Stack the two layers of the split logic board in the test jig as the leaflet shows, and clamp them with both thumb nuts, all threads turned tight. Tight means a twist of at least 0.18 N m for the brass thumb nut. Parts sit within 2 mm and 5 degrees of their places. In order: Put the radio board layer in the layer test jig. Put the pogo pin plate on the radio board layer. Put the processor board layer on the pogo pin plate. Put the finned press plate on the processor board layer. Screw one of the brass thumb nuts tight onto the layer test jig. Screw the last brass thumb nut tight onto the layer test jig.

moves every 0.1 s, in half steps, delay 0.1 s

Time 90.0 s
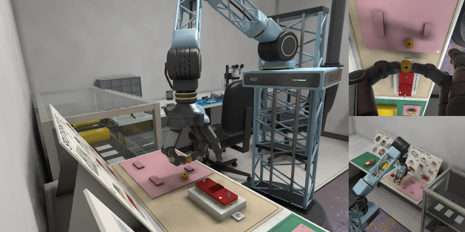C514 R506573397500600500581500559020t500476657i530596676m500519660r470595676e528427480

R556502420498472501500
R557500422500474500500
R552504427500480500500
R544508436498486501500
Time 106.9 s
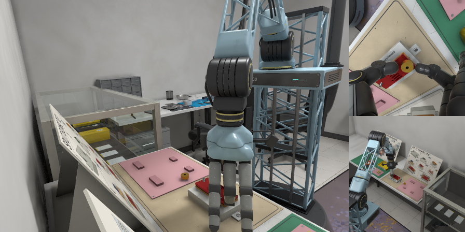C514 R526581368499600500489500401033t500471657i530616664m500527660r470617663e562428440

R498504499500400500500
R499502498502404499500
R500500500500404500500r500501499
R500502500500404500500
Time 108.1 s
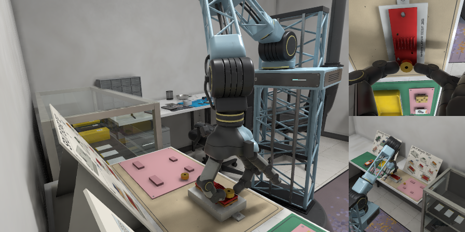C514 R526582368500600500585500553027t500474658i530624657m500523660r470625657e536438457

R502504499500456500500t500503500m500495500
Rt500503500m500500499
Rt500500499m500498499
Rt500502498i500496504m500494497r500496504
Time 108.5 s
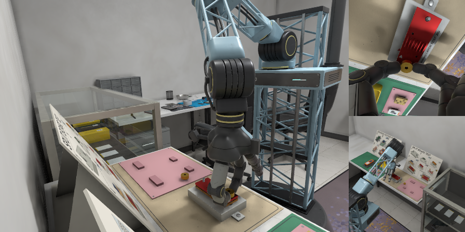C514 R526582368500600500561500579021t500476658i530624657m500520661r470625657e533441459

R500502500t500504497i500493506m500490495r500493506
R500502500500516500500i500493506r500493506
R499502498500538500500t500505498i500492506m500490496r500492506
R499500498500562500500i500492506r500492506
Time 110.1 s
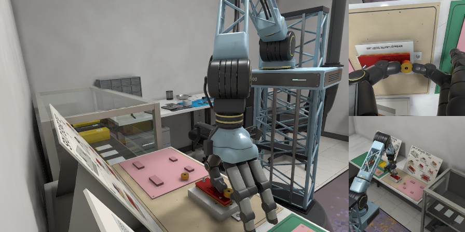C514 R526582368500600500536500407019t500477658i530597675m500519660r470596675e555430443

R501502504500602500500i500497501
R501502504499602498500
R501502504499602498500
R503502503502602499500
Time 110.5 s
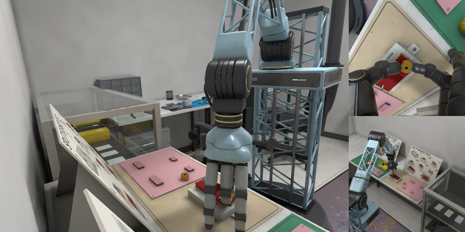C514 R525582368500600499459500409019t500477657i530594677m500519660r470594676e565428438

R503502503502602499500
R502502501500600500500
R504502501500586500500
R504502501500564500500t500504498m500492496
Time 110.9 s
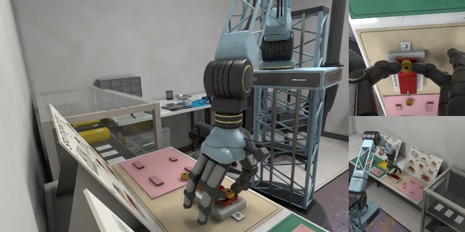C514 R525582369500600500407500464019t500477658i530594677m500519660r470594676e574429432

R502502501500536500500t500501500m500497499
Rt500499500m500499500
R502500499500480500500m500501500
R502500499500452500500t500499500
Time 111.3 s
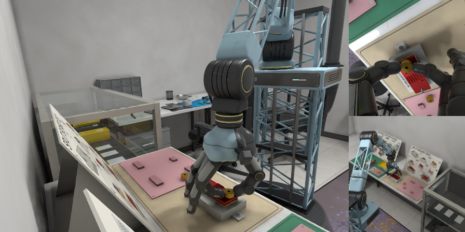C514 R526582369500600500400500495021t500476658i530594677m500520661r470594676e578429429

R500500500500426500500t500499500
R500498500500406500500t500497500i500504498m500502499r500504498
R500500500500398500500t500494501i500512494m500506499r500511495
R500502500500398500500t500495500i500519489r500519490
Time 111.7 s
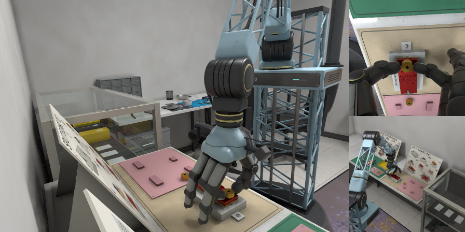C514 R526582369500600500416500445025t500475658i530595676m500523661r470595676e572428433

R498502501500398500500t500498500i500520488r500517490
R498502501501396502500i500517488m500501500r500515490
R498502501501398502500i500511491m500499500r500512491
R499502498500398500500i500507494r500509493
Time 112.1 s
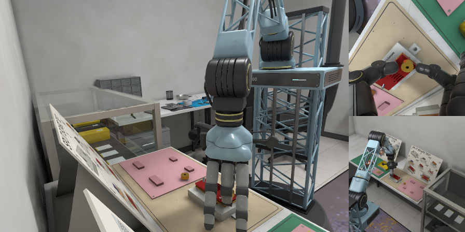C514 R526582369500600500480500402033t500471658i530617663m500528660r470615665e562428439

R499502498502400499500
R500502500500402500500r500503498
R502502499500402500500
R500502500500402500500
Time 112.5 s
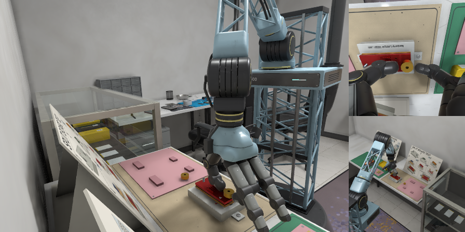C514 R526582368500600500555500416032t500471658i530624657m500527660r470624657e553430445

R499504498500404500500
R499504498500404500500
R502502499500404500500r500502498
R502502499500406500500
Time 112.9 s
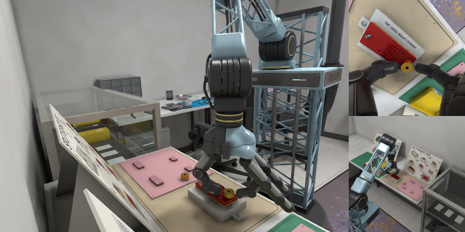C514 R526582368500600500597500476032t500471658i530624657m500527660r470623658e544433451

R502504499500408500500t500503500m500497500r500502498
R502506499500408500500t500505500m500495500
R500504500500412500500m500495500r500502498
R500506500500426500500t500504500m500495500
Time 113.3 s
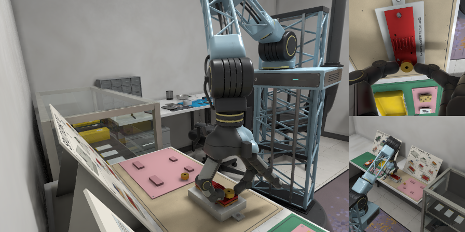C514 R526582368500600500589500546028t500473658i530624657m500524660r470623659e537438456

R502506499500444500500t500498500m500495500
R502504499500472500500t500499499m500498499r500502498
Rt500502498i500494505m500495497r500499501
Rt500505497i500493506m500492495r500495504
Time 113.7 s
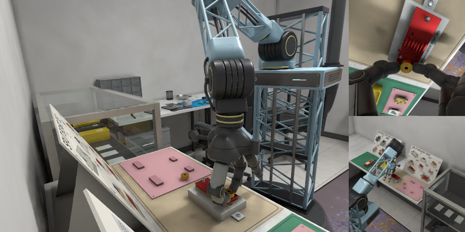C514 R526582368500600500562500579023t500474658i530624657m500520660r470622660e532441459

Ri500492506m500492496r500492506
R500502500500508500500t500505498i500492506m500491496r500491507
R500502500500528500500i500492506m500491497r500492506
R499502498500554500500t500505499i500492505r500492505
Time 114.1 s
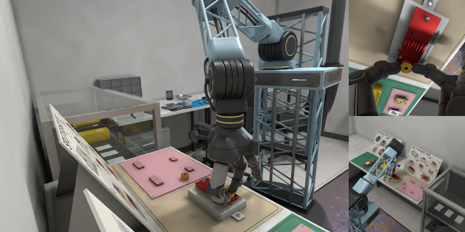C514 R526582368500600500564500577020t500476657i530615664m500519659r470614666e533441458

R498502499500576500500i500492505r500496503
R498502499500588500500i500492505r500496502
R498502501500594500500i500492505m500491496r500496502
R498502501500594500500i500492504r500498501
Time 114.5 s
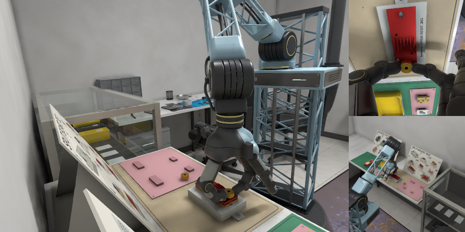C514 R526582368500600500594500535019t500477657i530606671m500519660r470607671e538437455

R498502501500594500500i500494503r500496502
R496502501500596500500i500495502r500495502
R497502503500598500500
R499502502500598500500i500497501r500496502
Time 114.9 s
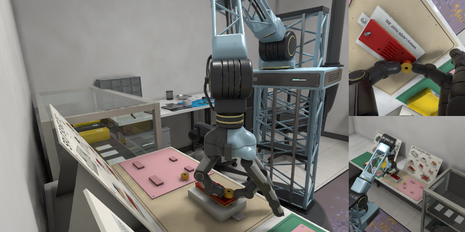C514 R526582368500600500593500463019t500477657i530598675m500519660r470602673e546433449

R499502502499598498500r500495502
R499502502499598498500
R499502502500600500500
R499502504500602500500
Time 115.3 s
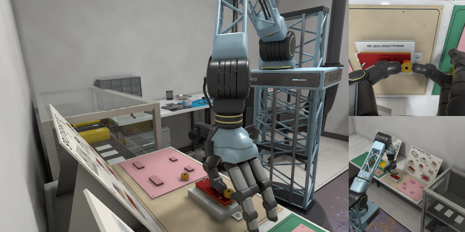C514 R526582368500600500542500409019t500477657i530595676m500519660r470596676e554430444

R499502504500602500500
R499502504499602498500
R501502504499602498500
R501502504500602500500
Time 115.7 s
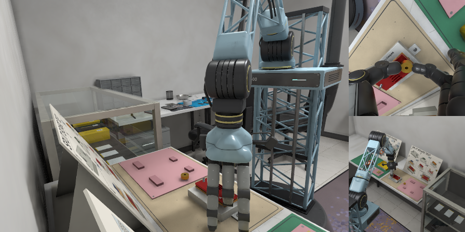C514 R525582368500600500466500406019t500477657i530595676m500519660r470595676e564428438

R501502504500602500500
R502502501499604498500
R502502501499594498500
R502502501500574500500
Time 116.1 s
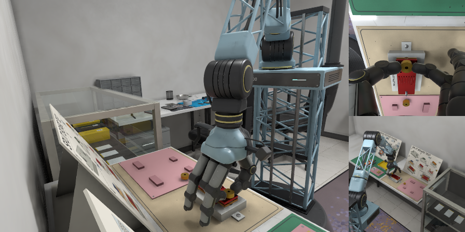C514 R525582369500600500409500458019t500477657i530595676m500519660r470595676e573428432

R502502501500548500500t500502499m500495498
R502502501500520500500t500501500m500499500
R500502500500492500500t500499500m500501500
R500500500500464500500
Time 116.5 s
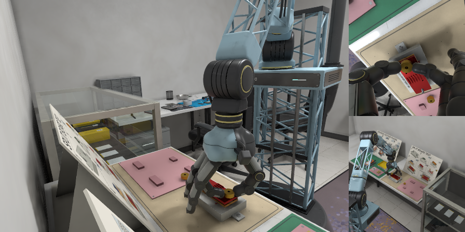C514 R526582369500600500400500496020t500477658i530595676m500520660r470595676e578429430

R500498500501436502500t500498500m500501500
R498498501501412502500
R500500500502400499500t500494500i500502499m500505499r500502499
R500502500502396499500t500495500i500514492m500505499r500515492
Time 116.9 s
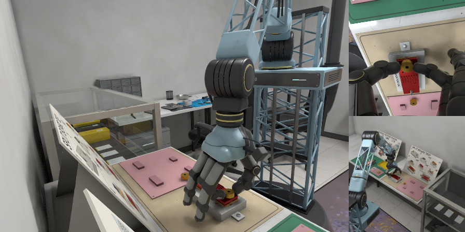C514 R526582369499600500412499453024t500475658i530595676m500522661r470595676e573428433

R500502500500396500500t500497500i500520489m500505499r500517491
R499500498500398500500i500518490m500502500r500516490
R498502499500398500500i500513491r500515490
R498504499500398500500i500510492m500499500r500512491
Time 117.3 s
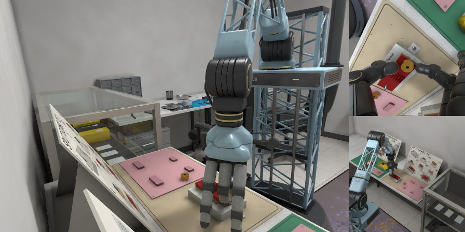C514 R526582369500600500471500404033t500471657i530613666m500527660r470611668e563428439

R500502500500398500500i500508493r500509493
R500502500500400500500
R502502499500402500500r500504496
R499502498501402502500r500502498
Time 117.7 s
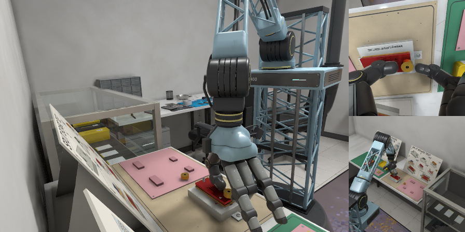C514 R525582368500600500548500412033t500471657i530623658m500527660r470623659e554430445

R499502498501402502500
R502504499500404500500i500501500r500503497
R502504499500404500500
R502502499500404500500
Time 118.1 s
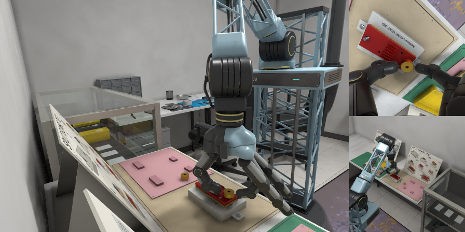C514 R526582368500600500595500468033t500471657i530625657m500527660r470622659e545433450

R502502499500406500500t500502500m500499500r500502498
R500506500500408500500t500505500m500496500
R500506500500408500500r500503497
R502506501500420500500t500504500m500496500
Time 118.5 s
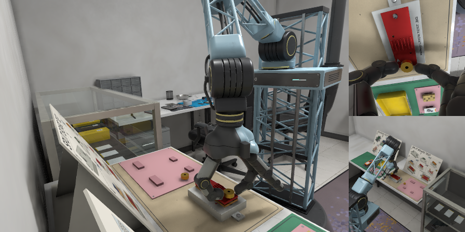C514 R526582368500600500592500540030t500472657i530625657m500525660r470621660e537437456

R502506499500436500500t500503500m500496500
R500504500500462500500t500499500m500496500
R502504499500486500500t500497500m500496500
Rt500500499i500499501m500498499r500503497
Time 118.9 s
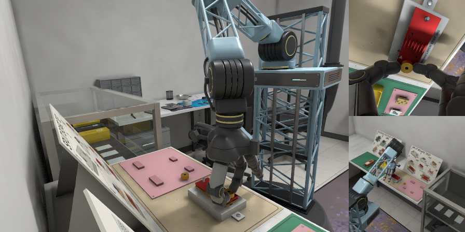C514 R526582368500600500562500578022t500476658i530625657m500521660r470621660e532441459

Rt500503499i500496504m500495498r500500499
R499502498500504500500t500506498i500493506m500492496r500496503
R499502498500520500500i500491507r500493505
R499502498500544500500t500506498i500490507m500491496r500494504
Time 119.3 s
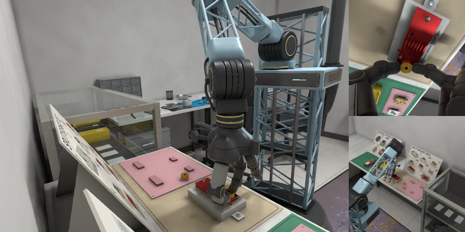C514 R526582368500600500562500578020t500476657i530621661m500519659r470617664e533441459

R498502499500568500500i500494505r500497502
R498502499500584500500i500498501r500501500
R498502499500592500500r500502499
R498502499500594500500i500499501
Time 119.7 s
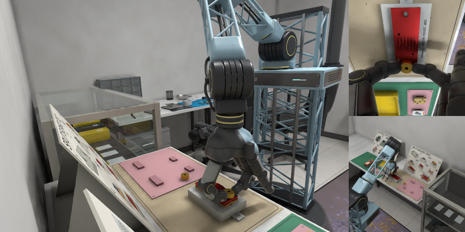C514 R526583368500600500591500541019t500477657i530608670m500519659r470607671e537438455

R498502499500594500500i500495503
R498500501500596500500
R498502501499598498500i500498501
R498502501499598498500i500498501r500499500
